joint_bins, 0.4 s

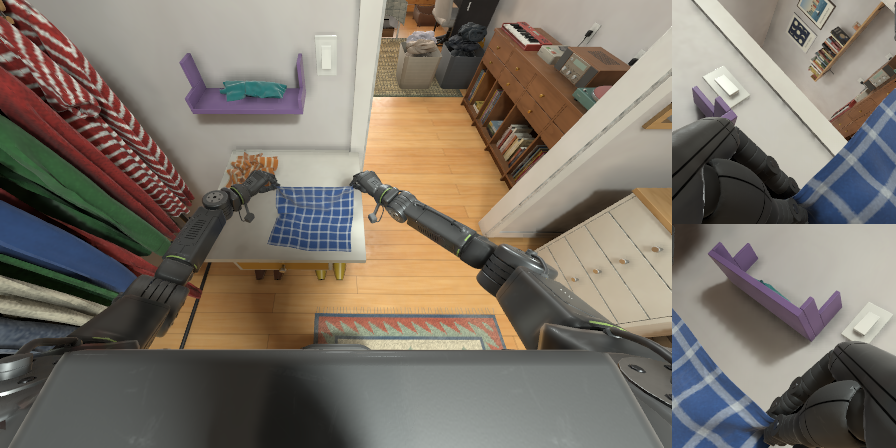R joints 41 28 -65 68 34 6 16, 644 -60 959, 53 41 -74, 59 46 67, 0, tips 12 38 105, 18 44 106, 4 41 106, -10 38 102, -23 40 92. L joints 26 28 -23 62 118 -32 -90, 646 205 959, 52 -42 -74, -58 46 -67, 0, tips 12 -33 106, 18 -41 105, 4 -39 105, -11 -39 103, -24 -40 92. Torso joints 868. Base. Head 0 57. Camera 124 1 1529, 54 0 -84, 0 -100 0

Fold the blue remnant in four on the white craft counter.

104 131 150 151 121 114 115 1 128 128 128 128 128 128 128 128 128 128 128 128 128 128 128 111 137 128 149 128 135 134 0 128 128 128 128 128 128 128 128 128 128 128 128 128 128 128 128 128 128 128 128 128
